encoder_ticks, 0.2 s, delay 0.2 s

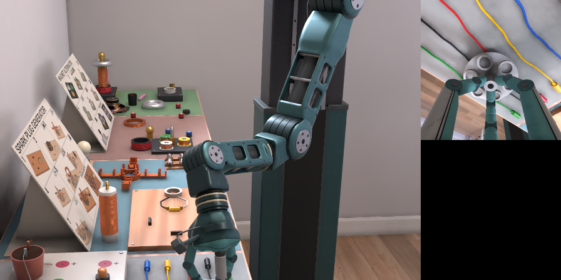R joints 55 23 78 34 -80 120, 399 -344 836, 0 0 -100, -100 -9 0, 18, tips 0 -18 152, 15 9 152, -14 8 151. Torso joints 720. Base. Camera 1396 -551 1470, -93 19 -31, 19 98 1
2670,2309,2930,2440,1141,3416,18,0,-18,152,15,9,152,-14,8,151,720,0,0,2048

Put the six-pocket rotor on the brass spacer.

2673,2240,3140,2456,1123,3428,2,0,-1,143,-6,-4,139,6,-4,138,720,0,0,2048
